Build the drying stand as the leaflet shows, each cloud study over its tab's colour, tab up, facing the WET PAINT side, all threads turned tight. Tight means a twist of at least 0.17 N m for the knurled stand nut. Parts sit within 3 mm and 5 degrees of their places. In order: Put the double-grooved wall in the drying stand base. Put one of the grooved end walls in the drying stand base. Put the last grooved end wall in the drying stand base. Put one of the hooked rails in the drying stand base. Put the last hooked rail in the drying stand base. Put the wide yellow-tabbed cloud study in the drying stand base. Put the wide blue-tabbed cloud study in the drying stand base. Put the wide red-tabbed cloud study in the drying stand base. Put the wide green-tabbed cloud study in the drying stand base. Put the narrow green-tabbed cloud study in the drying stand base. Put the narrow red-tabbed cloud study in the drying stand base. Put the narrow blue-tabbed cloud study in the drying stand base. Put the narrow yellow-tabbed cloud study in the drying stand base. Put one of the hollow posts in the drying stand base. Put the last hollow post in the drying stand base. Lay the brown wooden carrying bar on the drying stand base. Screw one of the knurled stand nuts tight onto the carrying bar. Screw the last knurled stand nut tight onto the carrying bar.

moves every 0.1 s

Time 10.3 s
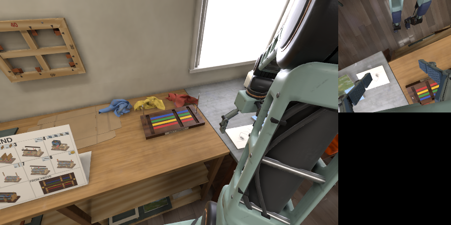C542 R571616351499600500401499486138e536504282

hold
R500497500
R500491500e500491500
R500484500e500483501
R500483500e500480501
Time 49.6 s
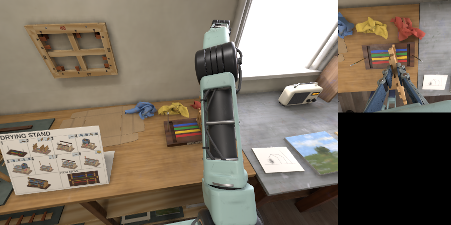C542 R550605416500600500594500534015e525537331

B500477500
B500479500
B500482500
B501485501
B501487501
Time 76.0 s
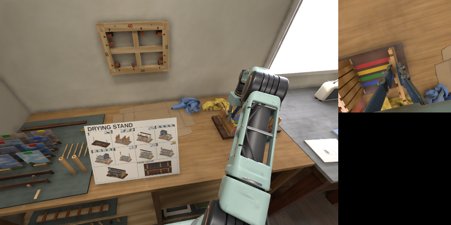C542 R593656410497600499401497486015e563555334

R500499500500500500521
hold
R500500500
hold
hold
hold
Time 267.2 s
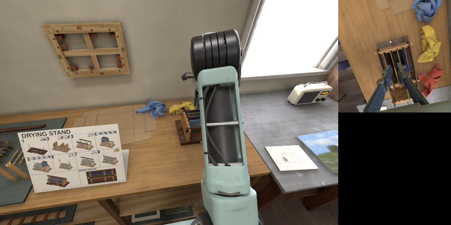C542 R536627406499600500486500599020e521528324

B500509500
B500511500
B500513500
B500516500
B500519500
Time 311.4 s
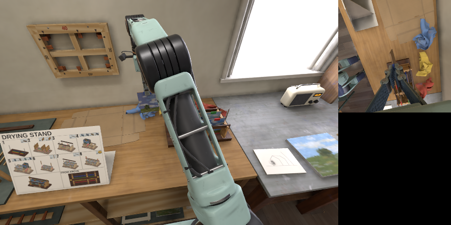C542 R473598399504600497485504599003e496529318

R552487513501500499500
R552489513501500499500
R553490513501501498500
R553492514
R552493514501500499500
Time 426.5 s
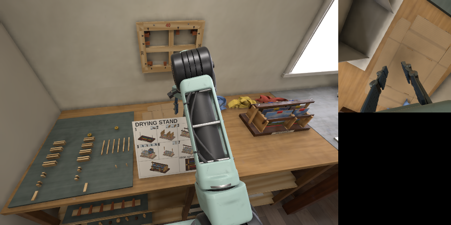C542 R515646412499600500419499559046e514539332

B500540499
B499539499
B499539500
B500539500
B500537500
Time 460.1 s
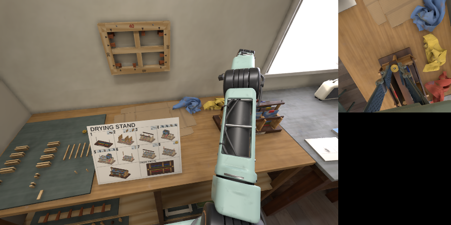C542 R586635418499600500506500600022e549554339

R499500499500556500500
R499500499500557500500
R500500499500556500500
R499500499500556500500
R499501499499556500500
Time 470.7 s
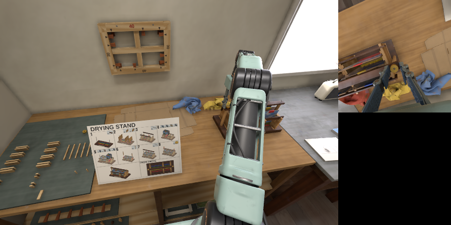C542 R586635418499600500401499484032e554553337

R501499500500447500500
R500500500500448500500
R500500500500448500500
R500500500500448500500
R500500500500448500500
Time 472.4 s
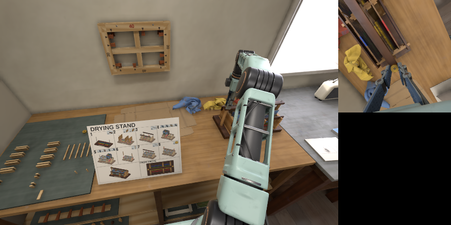C542 R586635418500600500483500401022e559553335

R500500500500533500500
R500500500500548500500
R500500500500553500500
R500500500500553500500
R500500500500553500500
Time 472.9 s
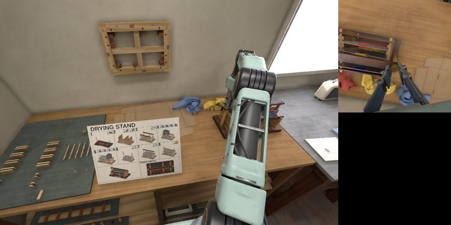C542 R586635418499600500413499451022e556553336

R500500500500553500500
R500500500500554500500
R500500500500554500500
R500500500500554500500
R500500500500554500500
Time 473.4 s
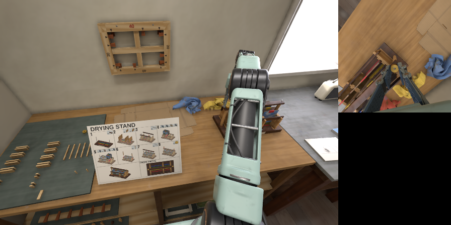C542 R586635418499600500412499548022e553553338

R500500500500554499500
R500500500500553499500
R500500500500553500500
R500500500500553500500
R500500500500554500500
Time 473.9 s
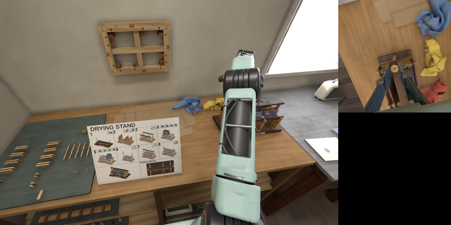C542 R586635418499600500492500600022e549554339

R500500500500553500500
R500500499500554499500
R500500499500554499500
R500500499500554500500
R500500499500554500500
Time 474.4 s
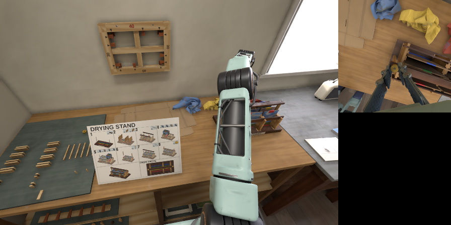C542 R586635418499600500579501561022e547555340

R500500499500554500500
R499500499499543500500
R499501500499522500490
R499501500500506500490
R499501500500501500490
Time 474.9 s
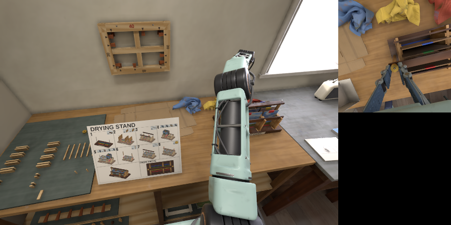C542 R586635418499600500598501517024e545556341

hold
hold
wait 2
R499501500500500500522
hold
hold
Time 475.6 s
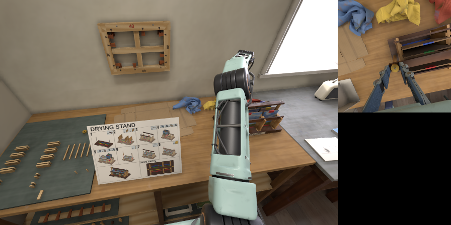C542 R586636418499600499598501517038e545556341

R501499500
hold
hold
R500491500
R499475500
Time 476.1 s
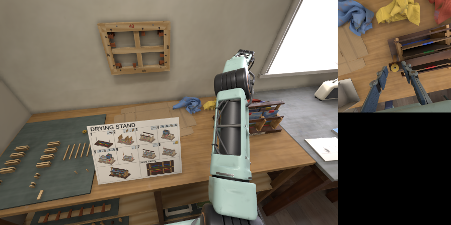C542 R586634418499600499598501517046e545556341

R493466501500496500500
R482471503500490500500
R473483505500485500500
R469497505500483500500
R469507505500483500500
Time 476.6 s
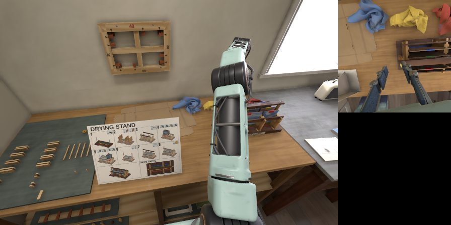C542 R576623420499600500593501536046e540551339

R468512505500482500500
R468515506500482500500
R468517506500482500500
R468519506500482500500
R468519505500483500500
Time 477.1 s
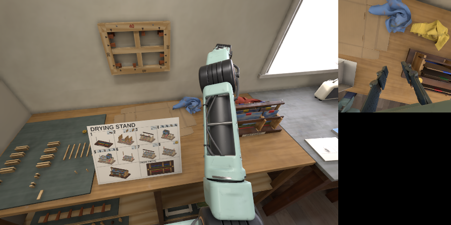C542 R558631423500600500576500565046e531550340

R468519506500482500500
R469519505500482500500
R469519506500483500500
R468520506500482501500
R470519505500483500500
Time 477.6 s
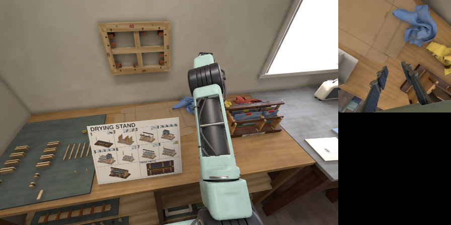C542 R541641426500600500550501587046e524553342

R474516504500485500500
R481510503500490500500
R492504502
hold
hold
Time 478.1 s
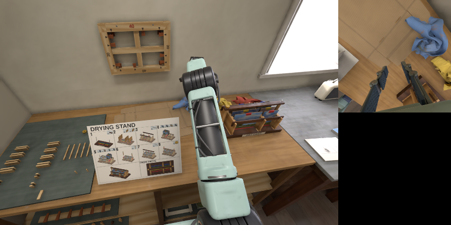C542 R533646427500600499536500593046e521556343

hold
B500502500
B500505500
B500508500
B500511500
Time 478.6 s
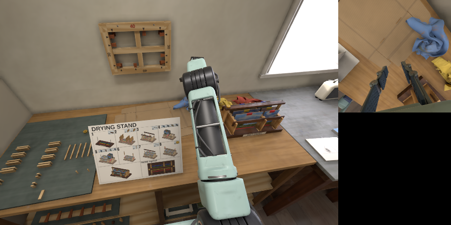C542 R533646427500600499537500593046e521556343

B500514501
B500517501
B500520501
B500523500
B500525500
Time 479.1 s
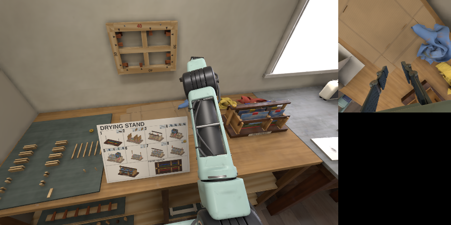C542 R533646427500600499537500593046e521556343

B500528501
B500530501
B500532501
B500534501
B500536501
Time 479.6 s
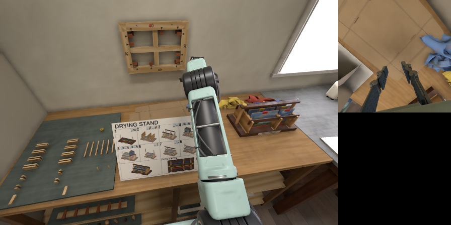C542 R533646427500600499537500593046e521556343

B500537501
B500538501
B500539501
B500539501
B500539501
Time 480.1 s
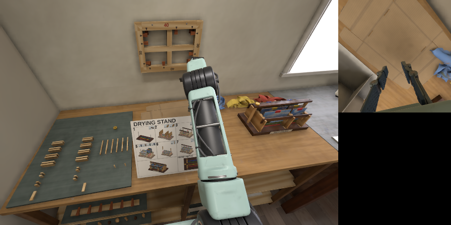C542 R533646427500600500537500593046e521556343

B500539501
B500540501
B500539501
B500538501
B500536501
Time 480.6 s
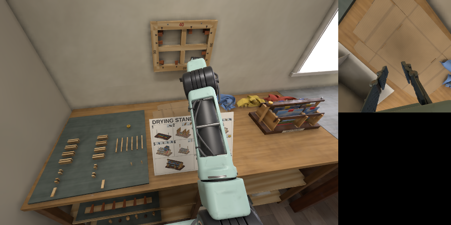C542 R533646427500600500537500593046e521556343

B500536501
B500534501
B500532501
B500530501
B500528501
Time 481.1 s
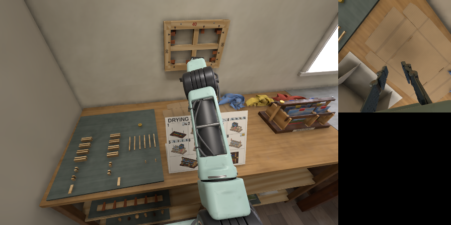C542 R533646427500600500537500593046e521556343

B500526501
B500523501
B500520500
B500517500
B500514500
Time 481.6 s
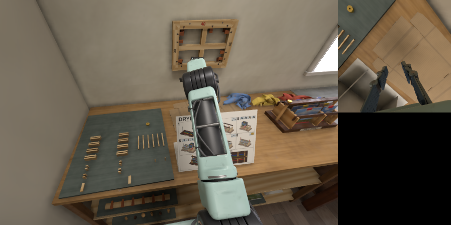C542 R533646427500600500537500593046e521556343

B500511501
B500508500
B500504500
hold
hold
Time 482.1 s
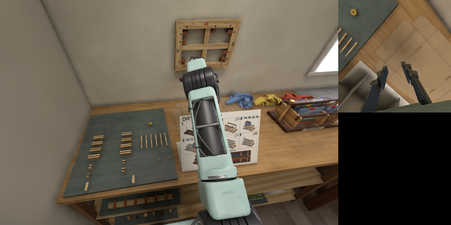C542 R533646427500600500537500593046e521556343

R484505499500491500500
R467510497500482500500
R455514497500476500500
R454515497500474500500
R453516497500474500500
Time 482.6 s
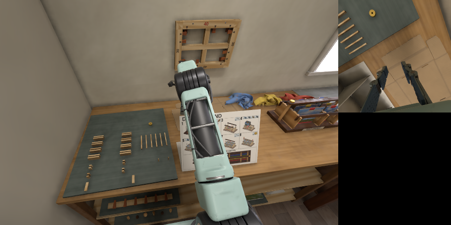C542 R517652426500600500505500600046e513556342

R452516496500474500500
R451516496500473501500
R451516496500472501500
R452515496500473500500
R451516496500474500500
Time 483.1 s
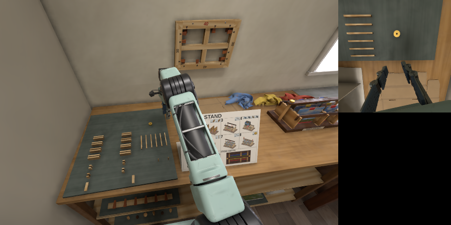C542 R490660424500600500456500590046e503562342

R452515497500474501500
R453516497500474501500
R459514497500477501500
R465511497500481501500
R481506498500489500500
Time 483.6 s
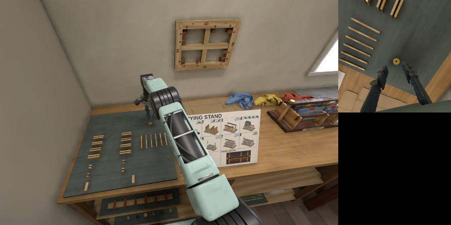C542 R467668422499600499421500562046e494574342

R494502500
hold
hold
R500510500500500501500
R500519500
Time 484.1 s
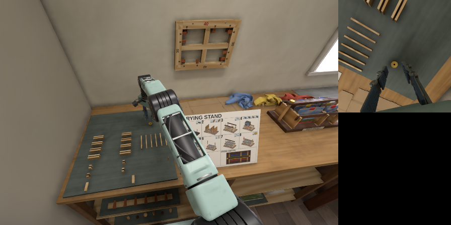C542 R466669422499600499419500559046e494576342

R500521500
R500515501
R500510500
R500506500
hold
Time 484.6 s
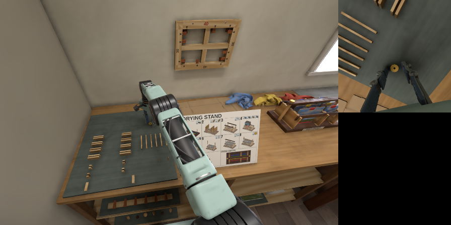C542 R466677422499600499419500559046e494581343

hold
R500500500500500500468
hold
hold
hold
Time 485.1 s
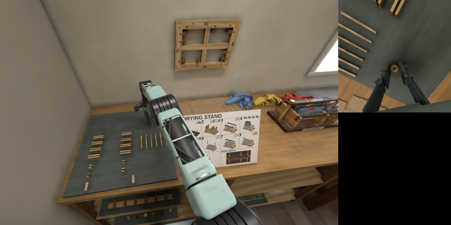C542 R466677422499600499419500559023e494581343

hold
hold
R500497500
R502482500501499500500
R506465500501498500500
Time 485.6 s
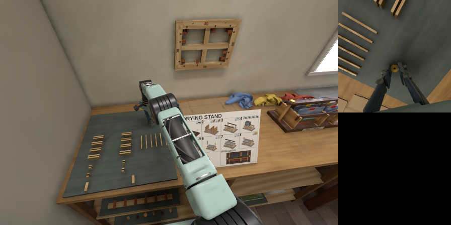C542 R466675422499600500419499559022e494577342

R518457499500494500500
R532460498499489500500
R542465498499485500500
R547470498499483500500
R549476498499483499500
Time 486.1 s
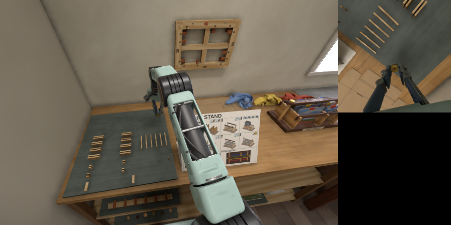C542 R483654421498600500408498540022e503557340

R551479498500482499500
R551481497500482499500
R551482497500482500500
R551484498499481499500
R551485498499481499500
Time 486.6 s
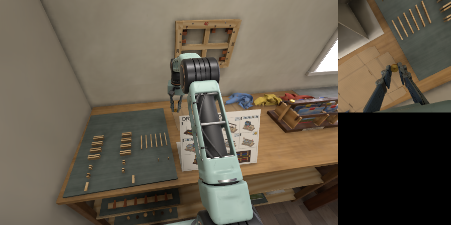C542 R510644420499600500400499507022e519545337

R551486498500481500500
R552486497500481500500
R551487497500482499500
R551487498500482499500
R551488498499482499500
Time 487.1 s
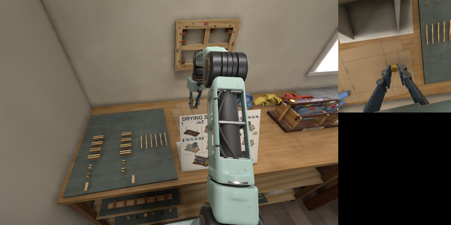C542 R538637418500600500404500472022e534541334

R552487498500481500500
R551488497500481500500
R551487498500482499500
R550487498500482499500
R550488498500482499500
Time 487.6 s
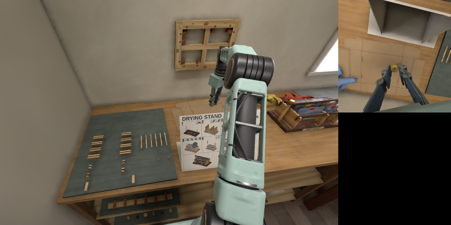C542 R563631417500600500417500444022e548543333

R545489497500484500500
R536491498500487500500
R522495499500492499500
hold
hold
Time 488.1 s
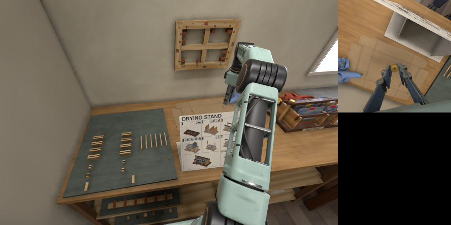C542 R582626416500600500432500426022e556546333

hold
hold
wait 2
B500499500
B500497500
B500494500
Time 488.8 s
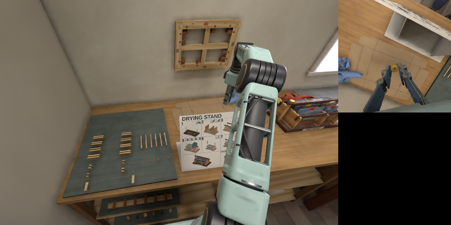C542 R581626416500600500432501426022e556546333

B500492500
B500491500
B500489500
B500487499
B500485499
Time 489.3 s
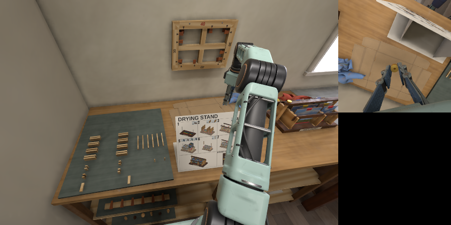C542 R581626416500600500432501426022e556546333

B500484500
B500482500
B500480500
B500478499
B500477499
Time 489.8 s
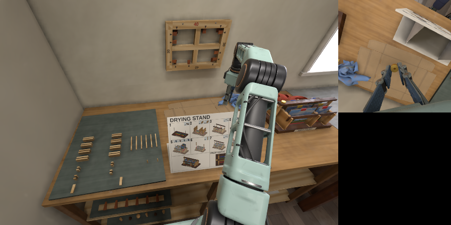C542 R581626416500600500432501426022e556546333

B500476500
B500474500
B500472500
B500471499
B500470499
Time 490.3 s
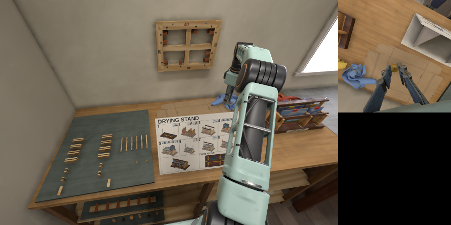C542 R581626416500600500432501426022e557546333

B500469499
B500467500
B500466500
B500465499
B500464499
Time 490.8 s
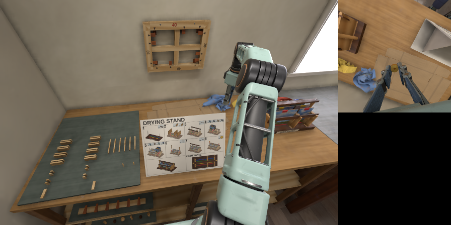C542 R581626416500600500432501426022e556546333

B500463499
B500463499
B499462499
B499461500
B500460500
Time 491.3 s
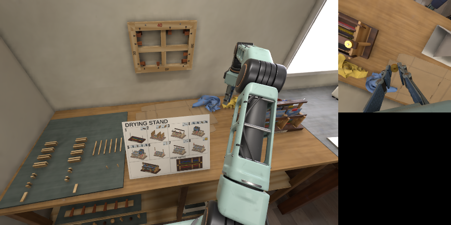C542 R581626416500600500432500426022e555546333

B500459499
B500460499
B500460499
B500459499
B500459499
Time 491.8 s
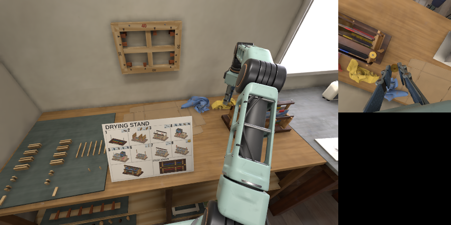C542 R581626416500600500432501426022e558546333

B500459499
B500459500
B500459500
B500459499
B500459499
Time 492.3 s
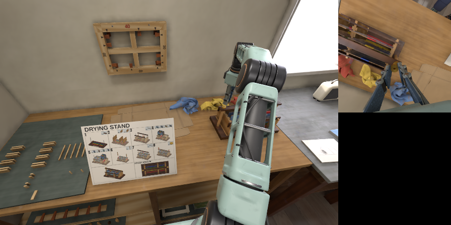C542 R581626416500600500432501426022e556546333

B500459499
B500461499
B500461499
B500461500
B500462500
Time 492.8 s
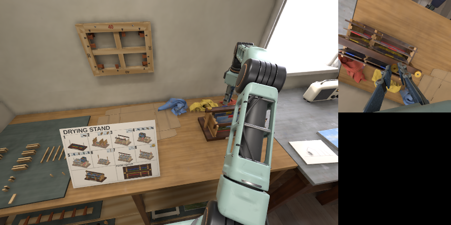C542 R581626416500600500432501426022e555546333

B500464499
B500465499
B500465499
B500465499
B500467499
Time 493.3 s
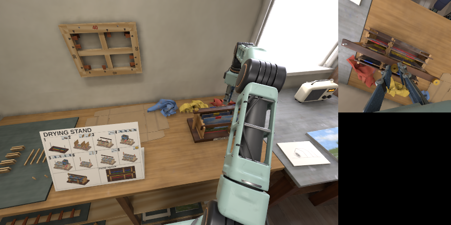C542 R581626416500600500432501426022e557546333

B500468500
B500470500
B500471500
B500472499
B500473499
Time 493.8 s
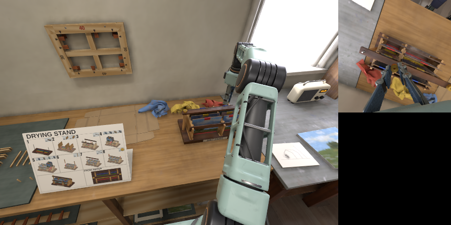C542 R581626416500600500432501426022e556546333

B500475499
B499477500
B499478500
B500480500
B501481499
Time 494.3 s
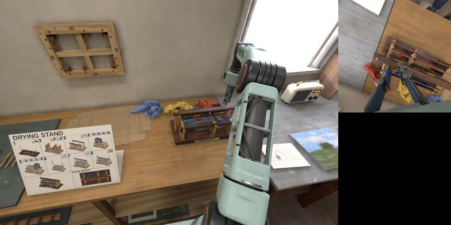C542 R581626417500600500432501426022e555546333

B500483499
B500485500
B500487500
B500489500
B500490500
